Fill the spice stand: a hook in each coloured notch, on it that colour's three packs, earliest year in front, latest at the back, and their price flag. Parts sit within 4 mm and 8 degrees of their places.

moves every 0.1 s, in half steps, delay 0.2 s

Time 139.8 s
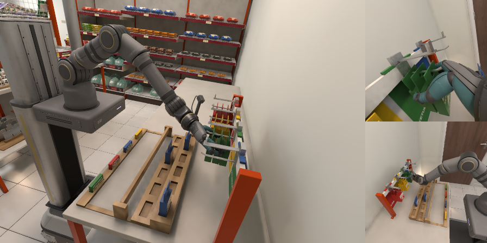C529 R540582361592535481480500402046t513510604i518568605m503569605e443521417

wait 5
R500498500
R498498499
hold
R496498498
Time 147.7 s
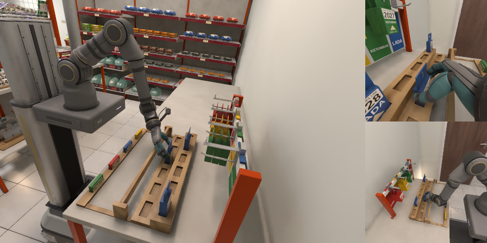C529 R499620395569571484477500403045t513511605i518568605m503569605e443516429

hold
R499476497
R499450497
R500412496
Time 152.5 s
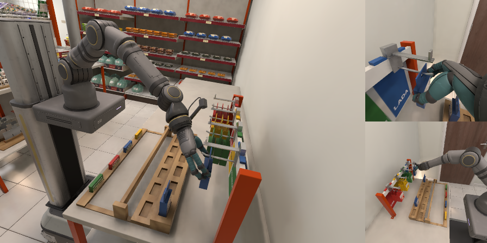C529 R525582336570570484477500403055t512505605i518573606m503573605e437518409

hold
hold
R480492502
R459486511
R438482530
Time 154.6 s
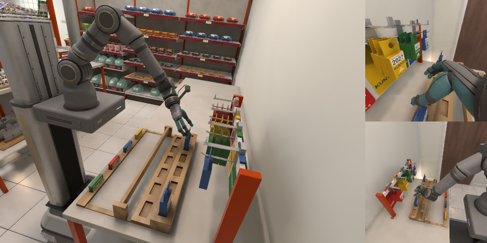C529 R517595405569570484477500403061t512502605i518576606m503576605e435507436

hold
hold
hold
hold
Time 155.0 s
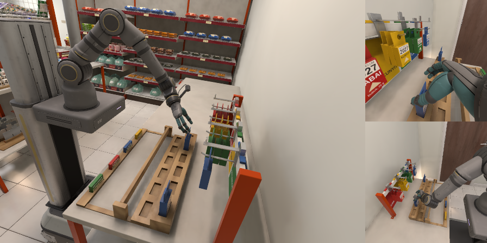C529 R517597410568571484477500403061t512502605i518576606m503576605e436508438

R501518498
R503538499
R503562499
R502574501
R500572500
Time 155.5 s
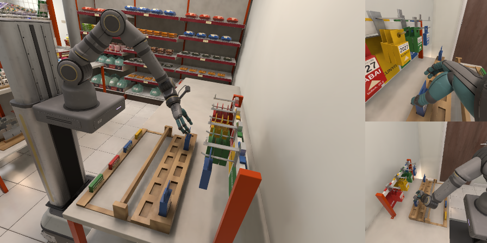C529 R518600411568571484477500403061t512502605i518576606m503576605e439511438

R500558500t500502500i500498500m500497500
R500538500t500507500i500492500m500495500
R500522500t500510500i500490500
Ri500496500m500495500
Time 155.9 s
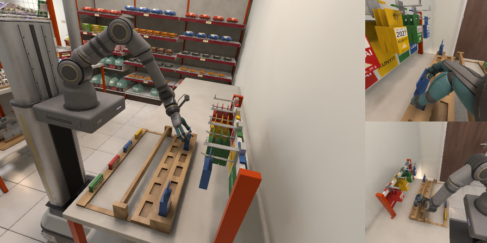C529 R518610411568571484477500403059t512503605i518576605m503575605e444517439

Rt500503500i500496500m500495500
Rt500499500i500499500m501500500
Rt500503500i500496500m501500500
Rt500509499i500494499m500499499
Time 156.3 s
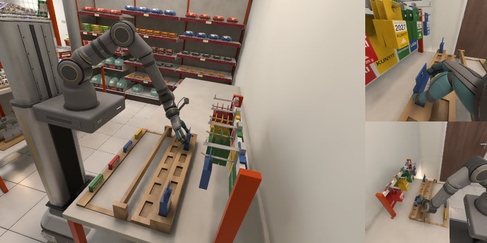C529 R518612411568571484477500403048t513508605i518569606m503570605e445517439

Rt501511499i500493499m500497499
hold
Rt501511499i500491499m500496500
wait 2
R499478497
R497452497
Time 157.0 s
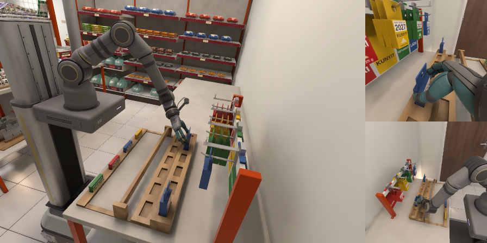C529 R518612411568571484477500403045t513510605i518568605m504569605e445517439

R498416495
R500388496
R501366492
R501362483
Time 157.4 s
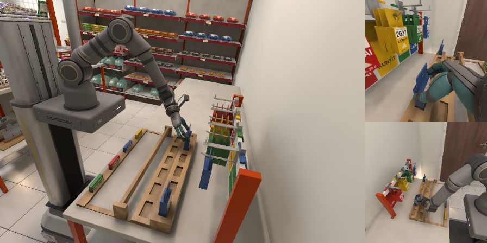C529 R518605410568571484477500403045t513510605i518568605m504569605e440511438

R497382449
R496412412
R490446377
R490472357
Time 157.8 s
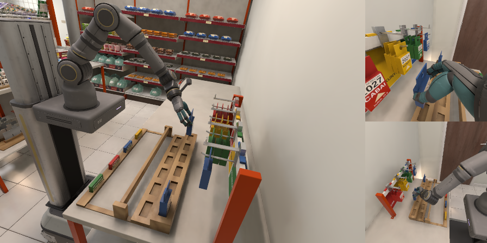C529 R518585407568571484477500403045t513510605i518568605m504569605e429503436

R487488348
R486498345
R486500345
R486500345
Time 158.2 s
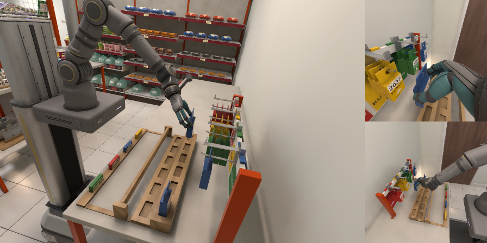C529 R516580386568571484477500403045t513510605i518568605m504569605e426502430

R486500345
R488498346
R492498352
R497498362
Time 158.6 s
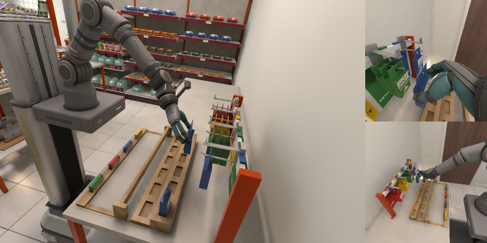C529 R513580362568571484477500403045t513510605i518568605m504569605e428504422

R508500391
R521500422
R522498457
R516498478
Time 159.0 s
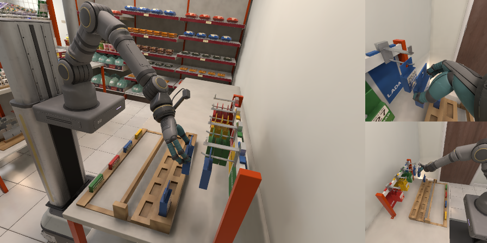C529 R513581342568571484477500403045t513510605i518568605m504569605e431509414

hold
hold
hold
hold
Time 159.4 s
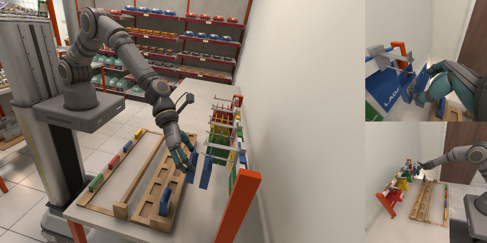C529 R515580338568571484477500403045t513510605i518568605m504569605e432511412

hold
hold
R501498503
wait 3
Rt500511498i499492499
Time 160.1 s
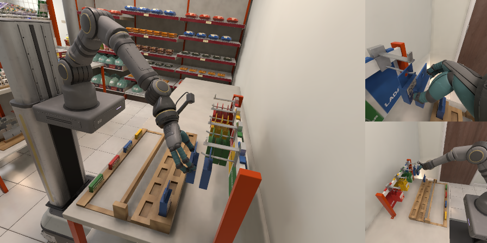C529 R515580338568571484477500403045t513510605i518568605m504569605e432511412

hold
hold
R514500497
R528502494
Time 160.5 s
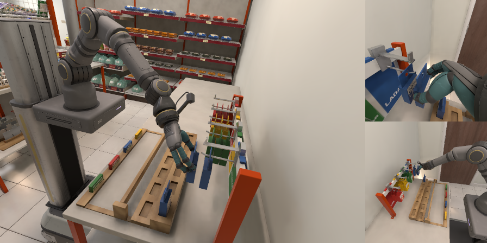C529 R515580338568571484477500403045t512510604i518568605m503569605e432511412

R541504491
R543508490
R541508491
R534508492500502500500
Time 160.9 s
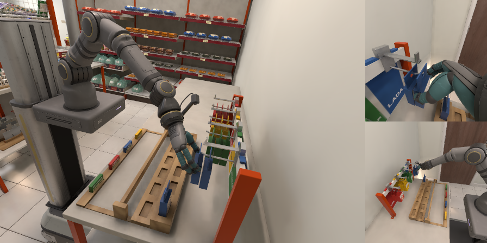C529 R520581337568571484477500403045t512510604i518568605m503569605e434514410

R524506495
R512502496
R505500498500500500500
hold
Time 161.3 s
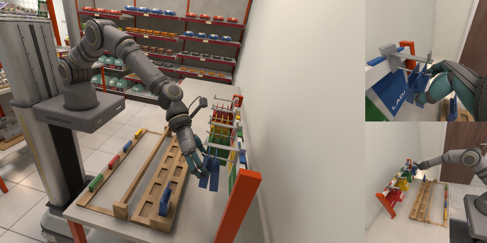C529 R524582336568571483476500403045t512510604i518568605m503569605e437518408

hold
hold
R500500500t500508500i500494500
Rt500503500i500498500m500499500
Rt500499500i500501500m500501500
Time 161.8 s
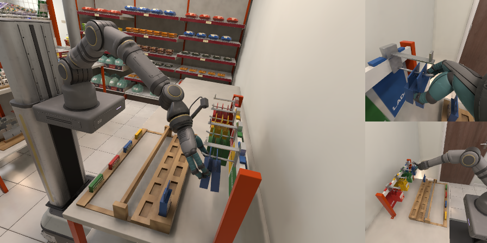C529 R525582335568571484476500403045t512510604i518568605m503569605e437519408

R500500500t500499500m500502500
Rt500498500i500502500m500502500
Rt500498500i500502500m500503500
Rt501495500i500506500m500506500
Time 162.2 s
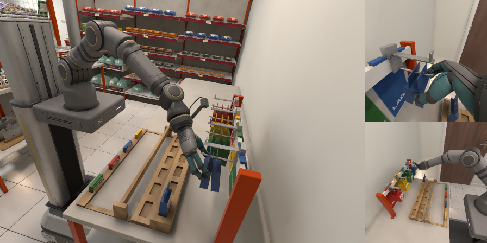C529 R525582336568571484476500403049t512508604i518569605m503570605e437519408

Rt501494500i500506500
Ri500505500
Rt500498500
hold
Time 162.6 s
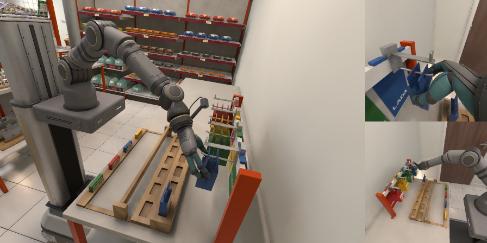C529 R525582336568571484476500403059t512503604i518575605m503575605e437519408

hold
hold
hold
hold
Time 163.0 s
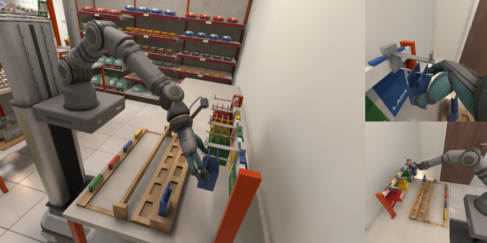C529 R525582336568571484476500403061t512502604i518576605m503576605e437519408

R481494503
R463490506
R437488511
R420494510
